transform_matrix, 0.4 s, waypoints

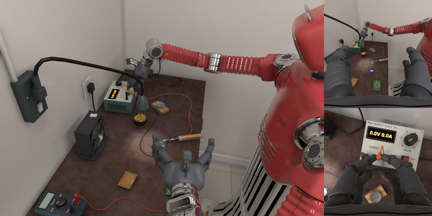R 717 -278 889, 43 13 -90, 29 -96 0, 5, tips 18 -8 146, 18 13 146, -18 5 145, -18 -6 145. L 414 255 1090, 14 -99 -10, -99 -14 1, 126, tips 18 74 147, 18 -74 147, -18 -74 147, -18 74 147. Camera 411 705 1553, 12 -78 -61, -98 -19 6
right matrix: 0.856 0.292 0.426 0.717 0.263 -0.956 0.129 -0.278 0.445 0.002 -0.895 0.889; gripper: 0.005; thumb: 0.018 -0.008 0.146; index: 0.018 0.013 0.146; middle: -0.018 0.005 0.145; ring: -0.018 -0.006 0.145
left matrix: 0.025 -0.990 0.139 0.414 -0.099 -0.141 -0.985 0.255 0.995 0.011 -0.102 1.090; gripper: 0.126; thumb: 0.018 0.074 0.147; index: 0.018 -0.074 0.147; middle: -0.018 -0.074 0.147; ring: -0.018 0.074 0.147

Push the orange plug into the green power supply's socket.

right matrix: 0.856 0.293 0.426 0.717 0.263 -0.956 0.129 -0.278 0.445 0.001 -0.895 0.888; gripper: 0.000; thumb: 0.018 0.010 0.136; index: 0.018 -0.012 0.134; middle: -0.018 -0.018 0.132; ring: -0.018 0.017 0.132
